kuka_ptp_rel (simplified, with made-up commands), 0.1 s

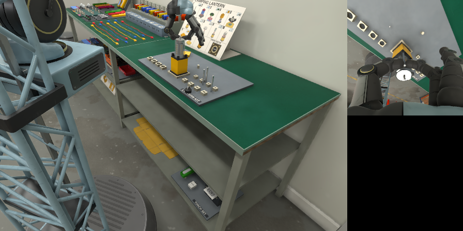R joints 0 32 -21 113 10 36 54, 634 -201 967, 0 -9 -100, 17 -98 9, 1, tips 0 -15 157, 30 95 176, 0 10 159, -30 95 176. Torso joints 536. Camera -335 -523 1288, 75 27 -60, 36 -93 2

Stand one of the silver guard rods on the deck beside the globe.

PTP_REL {A1 0.09, A2 0.05, A3 0.06, A4 0.02, A5 0.04, A6 -0.09, A7 -0.07}
GRIP(0.0)
